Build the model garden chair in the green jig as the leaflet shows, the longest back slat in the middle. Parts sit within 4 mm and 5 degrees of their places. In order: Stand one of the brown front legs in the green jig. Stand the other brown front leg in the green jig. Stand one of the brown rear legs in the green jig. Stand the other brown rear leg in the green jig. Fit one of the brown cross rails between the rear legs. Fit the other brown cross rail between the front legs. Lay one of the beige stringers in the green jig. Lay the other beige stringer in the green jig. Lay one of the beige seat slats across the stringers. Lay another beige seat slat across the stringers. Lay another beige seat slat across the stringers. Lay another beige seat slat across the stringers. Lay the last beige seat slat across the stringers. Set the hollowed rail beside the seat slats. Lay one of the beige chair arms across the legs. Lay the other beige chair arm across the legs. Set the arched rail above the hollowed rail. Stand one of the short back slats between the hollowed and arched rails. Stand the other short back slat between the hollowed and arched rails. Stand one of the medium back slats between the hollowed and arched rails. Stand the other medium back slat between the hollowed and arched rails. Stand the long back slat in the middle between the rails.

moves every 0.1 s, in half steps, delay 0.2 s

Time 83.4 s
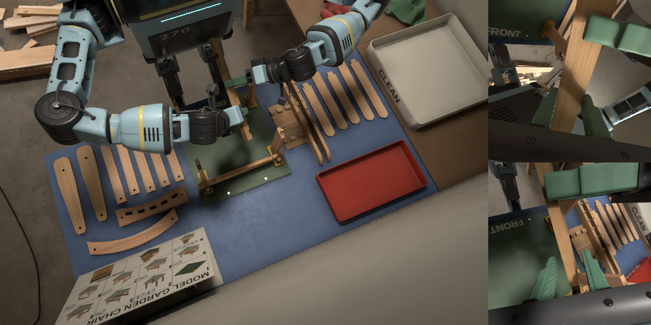C574 R508723351542574552584446508036e409672323 L500712370413549500458426448035e602685424

hold
hold
hold
hold
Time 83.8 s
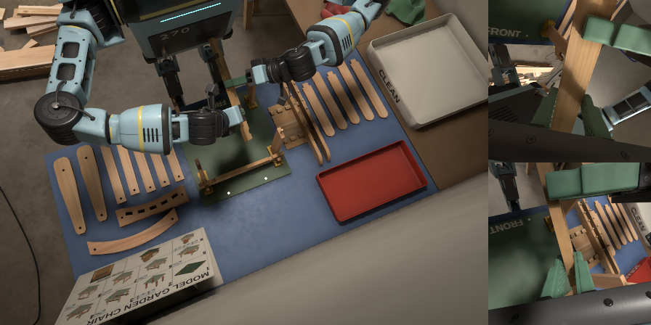C574 R508723351543573552583445508012e408672323 L499712370413549500458426448035e602685424

hold
L500500500500500500525
hold
hold
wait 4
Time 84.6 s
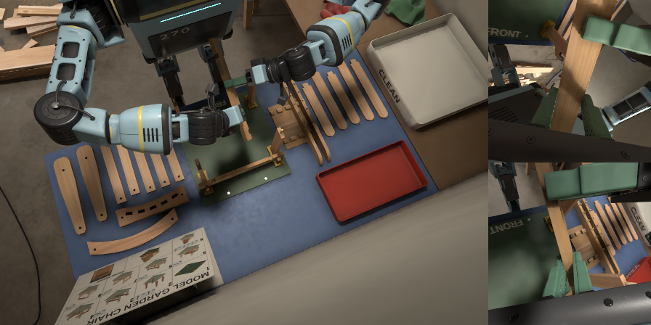C574 R508723351543574552584446508011e408672323 L499712370413549500458426448039e602685424

hold
L511494500
L528484501
L542476502493504501500
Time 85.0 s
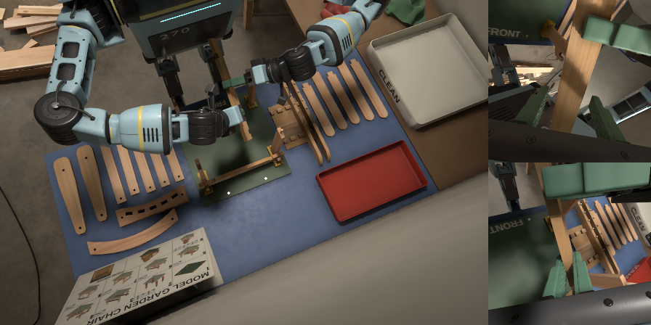C574 R508723351543574552583445508011e408672323 L499712370413549500458426448060e602685424

L551474502479508504500
R506494511497498501500 L555484499465512507500
R514482529494492500500 L551498497451516508500
R514474549483482495500 L546508499442516509500
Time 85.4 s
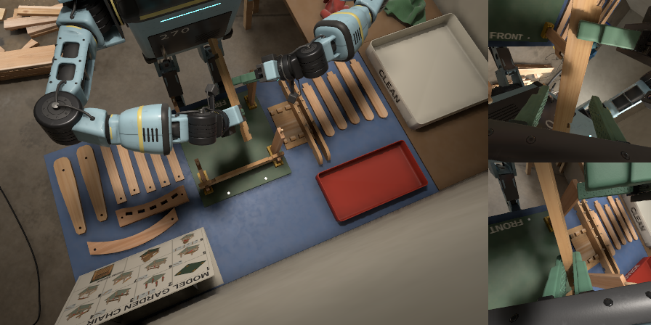C574 R508723351543574552583445508011e408672323 L508708370412547499458421455060e604685431

R508474564470466490500 L543514500439516507500
R503478572462456487500e537448515 L544516503437516506500
R499486571460450488500e540446519 L545516506439516505500
R495490571461448490500 L545516507438514503500
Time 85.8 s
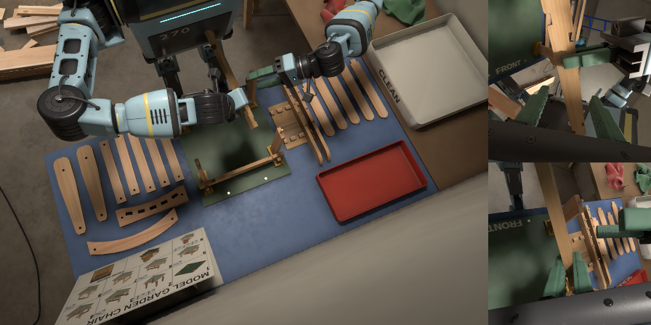C574 R511719360539579548579445528011e414666325 L519709370409540491461408496060e606691442

R490492572462448493500 L544514509436512502500
R488496571463446496500 L544512514437512500500
R486500570467444497500e557458534 L544512518438510498500
R484508571468444500500 L544510520438510498500
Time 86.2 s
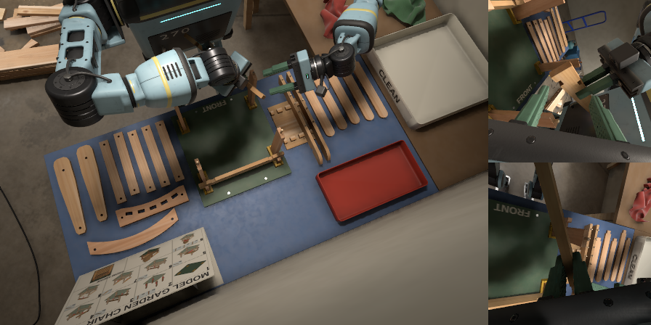C574 R510716374530588537559453566011e424655329 L527712371406532485465414537060e606695453

R481518568469444502500 L542508524441510497500
R478534549470444505500 L539508527450506497500
R477554519473442508500 L535506530464504498500
R480568492477442510500e543516516 L525502523481502499500
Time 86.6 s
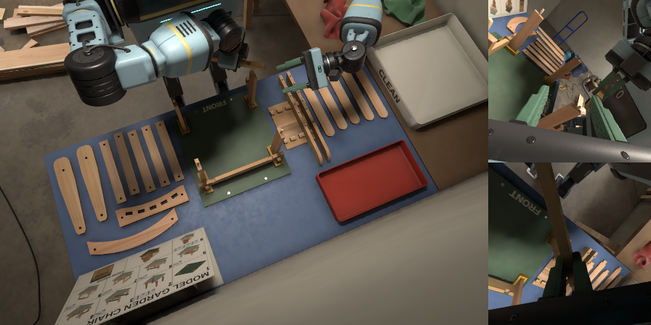C574 R507718392517596520518477595011e437647337 L539714375405522478469445578060e606694463

R485574474478444512500 L511502509494502500500
R491570470481454509500 L502502501
R499562476489474506500
R500542485494488504500
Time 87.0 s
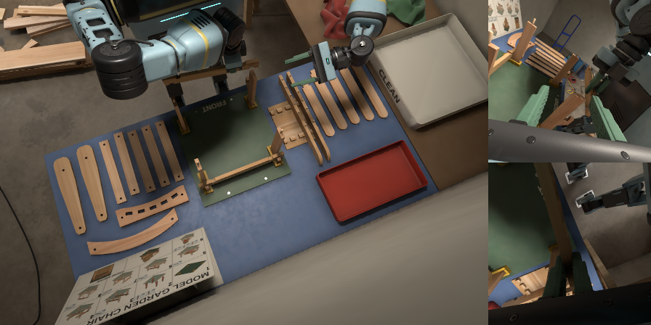C574 R502732392503600506475496597011e447650341 L544715380405519476470460587060e605691469

R500518496
hold
hold
R502504490
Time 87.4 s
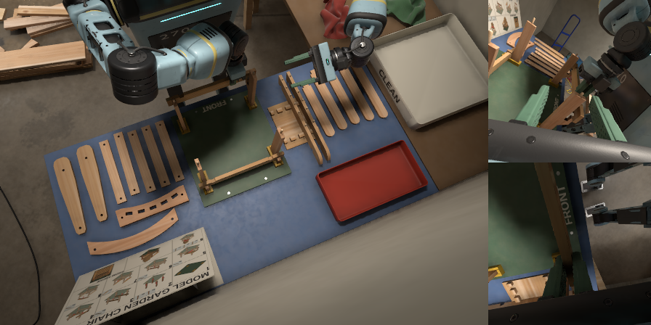C574 R502741389500600500463500593011e451655341 L544715380405519476471460587060e605692469

R504508484
R503512488
R500514494498500499500
R501516498
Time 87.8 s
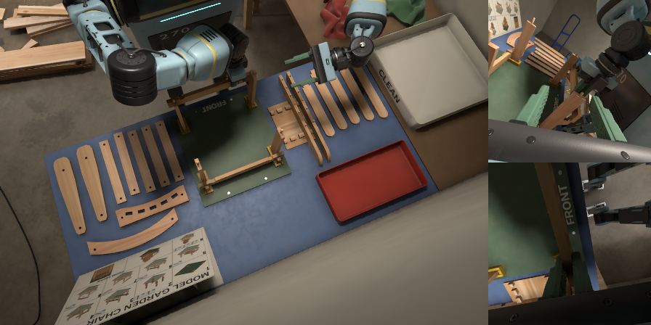C574 R502742387500600500463500593011e450656340 L544715380405519477471460587060e605692468

R499518502
R499518502
R500518500
R500518500e506502502
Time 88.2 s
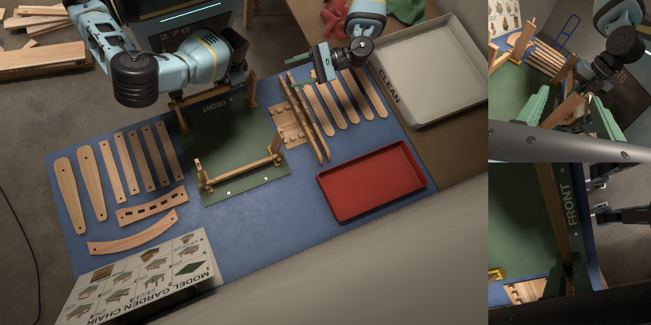C574 R502746386500600500463500593011e451658340 L544715380405519476471460587060e605692468

R500516500
R500510500
hold
hold
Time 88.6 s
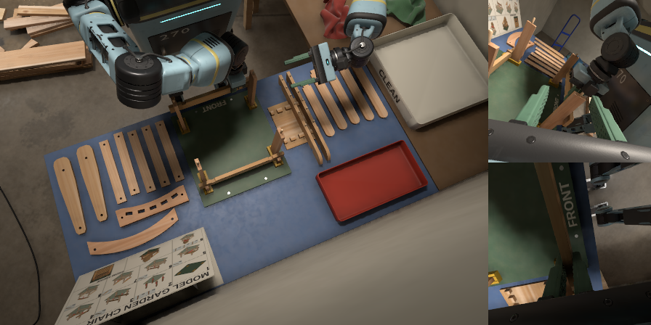C574 R502750386500600500463500593011e453659340 L544715380405519477471460587060e605692468

R500500500500500500514
R500500500500500500511
hold
hold
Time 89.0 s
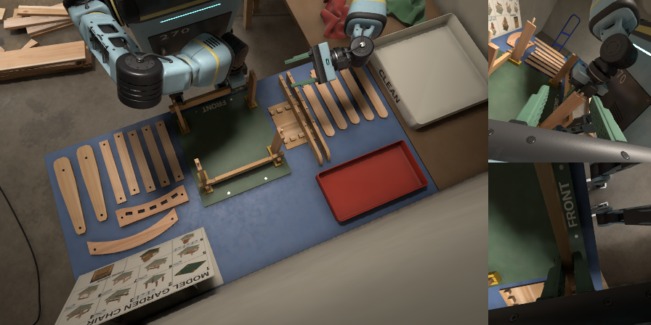C574 R502750386500600500463500593020e453659341 L544715380405519476470460587060e605692469

R500496500 L501502498501498498463
R500478500 L507520488507494492500
R500458500 L514538477517488485500
R495446496502502501500 L520546472529480477500
R486442488504504500500 L523548470539470468500
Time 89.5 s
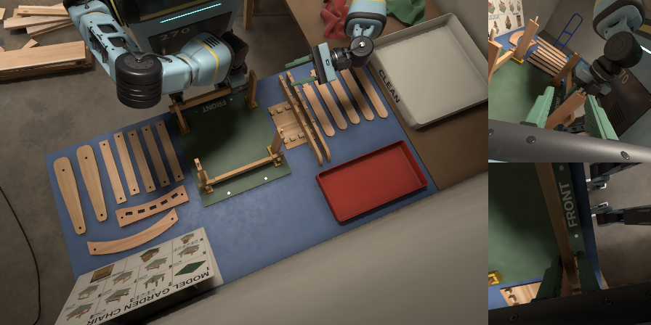C574 R502749386500600500463500593022e452658340 L544716380405521476469459586045e605692468

R465444468512514496500 L527548472543464464500e502484494
R446452452521526496538 L530548475541462463500
R438462444529538497500e370508447 L533548479539458462500
R438474446538546498500e363526455 L532550485537456463500
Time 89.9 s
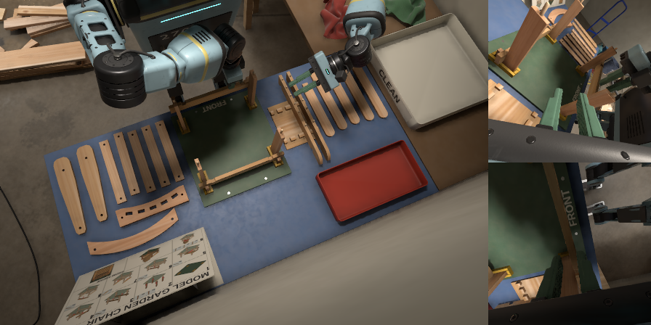C574 R499736383501600504468497595022e442653336 L550728373420550467442448563023e606691467

R439480449541550500500 L532550490535454462500
R438484451540550501500 L531552493533452462500
R437486448542550504500 L526550494527450461500
R437490448543548507500e375544505 L526552495524448462500
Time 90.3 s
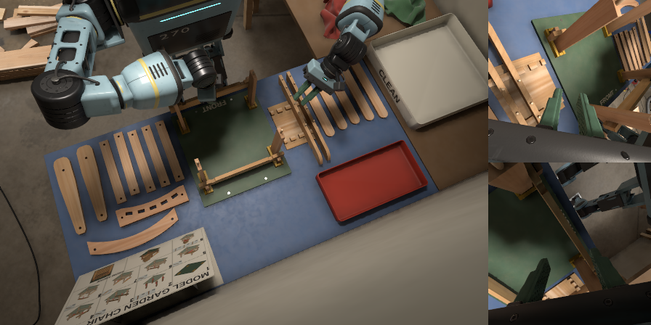C574 R485729371510595529500471596060e411658326 L556739369450579464414456525023e606690463

R436492450542546509500e390542515 L524550495520448461500
R438494451543546511500e400542522 L523548496518450462500
R436498450545544512500e406538528 L519546497510462470500
R434500449544544514500 L512542498507476479500
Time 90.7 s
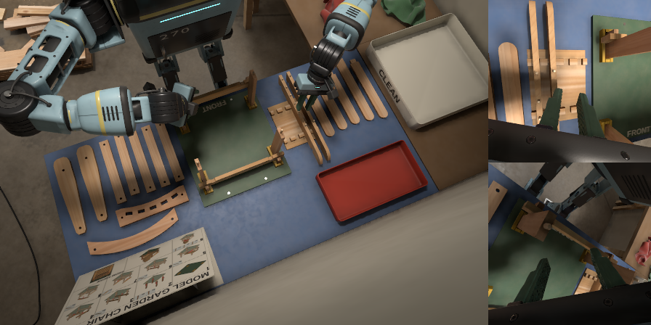C574 R470727360522583552534444575060e383668327 L562750368488594469403483483023e606694452

R435502452546542515500 L506526500505488489500
R435504454548540515500 L502510501502496496500
R433504453550538516500
R430504454550534516500e458520528
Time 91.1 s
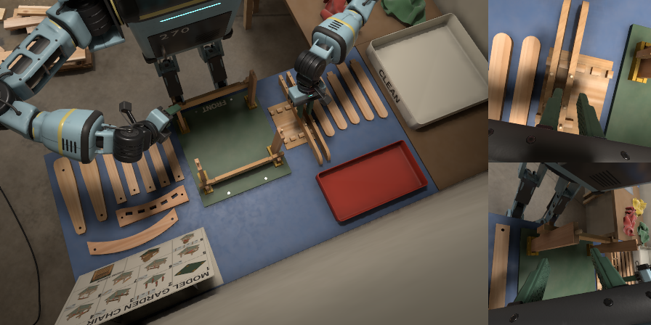C574 R456727349536564568560428536060e364677334 L565758368510596474407500463023e605699443

R429504456551532517500e466516525
R429504458554532516500e471518523
R427504461556530516500
R425502463554526516500
